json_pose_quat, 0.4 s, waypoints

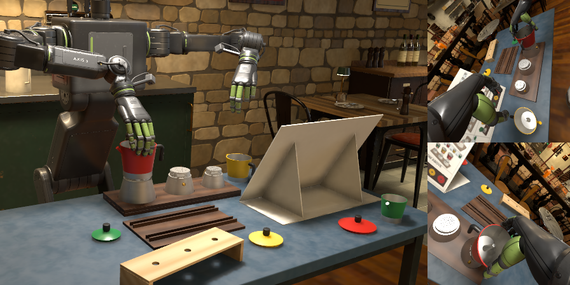R 482 -114 170, -2 0 -100, 100 2 -2, 95, tips 15 -14 122, 21 96 125, 4 96 125, -13 90 121, -27 88 110. L 469 251 250, -1 1 -100, -64 77 1, 44, tips 16 -17 124, 23 -76 125, 6 -76 125, -10 -40 66, -21 -39 60. Base. Camera 1705 -847 567, -75 61 -26, 62 78 6
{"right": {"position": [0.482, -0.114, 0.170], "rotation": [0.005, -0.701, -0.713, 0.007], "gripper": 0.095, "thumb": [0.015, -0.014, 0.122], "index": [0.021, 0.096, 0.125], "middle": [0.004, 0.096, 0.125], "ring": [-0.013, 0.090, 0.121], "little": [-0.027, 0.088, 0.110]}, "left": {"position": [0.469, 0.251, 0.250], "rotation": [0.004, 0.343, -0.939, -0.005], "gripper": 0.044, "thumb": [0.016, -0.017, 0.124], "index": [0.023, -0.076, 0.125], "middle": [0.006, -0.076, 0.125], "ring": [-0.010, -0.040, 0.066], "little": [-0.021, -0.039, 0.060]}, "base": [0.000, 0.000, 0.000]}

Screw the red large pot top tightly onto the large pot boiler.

{"right": {"position": [0.481, -0.114, 0.167], "rotation": [-0.003, -0.917, -0.400, 0.000], "gripper": 0.080, "thumb": [0.019, 0.025, 0.127], "index": [0.019, 0.072, 0.125], "middle": [0.004, 0.086, 0.125], "ring": [-0.013, 0.088, 0.122], "little": [-0.027, 0.089, 0.109]}, "left": {"position": [0.470, 0.252, 0.252], "rotation": [0.003, 0.343, -0.939, -0.003], "gripper": 0.045, "thumb": [0.015, -0.017, 0.124], "middle": [0.006, -0.077, 0.125], "little": [-0.021, -0.039, 0.059]}}
